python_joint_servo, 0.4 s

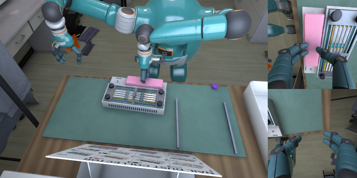R joints 121 128 -72 119 -66 102 -63, 339 -461 951, 0 0 -100, -9 -100 0, 60, tips 0 -39 146, 12 38 146, -12 38 146. L joints 149 27 -90 101 -64 75 96, 355 -118 882, 0 0 -100, 100 -7 0, 20, tips 0 18 143, 12 -19 145, -12 -18 145. Torso joints 322. Base. Camera 966 -76 1519, -64 -10 -76, -11 99 -3
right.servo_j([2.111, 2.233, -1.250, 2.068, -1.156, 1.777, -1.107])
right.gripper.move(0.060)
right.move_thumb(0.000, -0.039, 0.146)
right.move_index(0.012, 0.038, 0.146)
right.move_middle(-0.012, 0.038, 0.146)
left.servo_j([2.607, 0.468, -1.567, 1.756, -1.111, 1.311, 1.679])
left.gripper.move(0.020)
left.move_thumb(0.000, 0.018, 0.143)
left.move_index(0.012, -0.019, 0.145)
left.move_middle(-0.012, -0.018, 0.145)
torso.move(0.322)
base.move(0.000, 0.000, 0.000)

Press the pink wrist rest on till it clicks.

right.move_index(0.012, 0.038, 0.147)
left.gripper.move(0.010)
left.move_thumb(0.000, 0.015, 0.143)
left.move_index(0.012, -0.015, 0.145)
left.move_middle(-0.012, -0.015, 0.145)
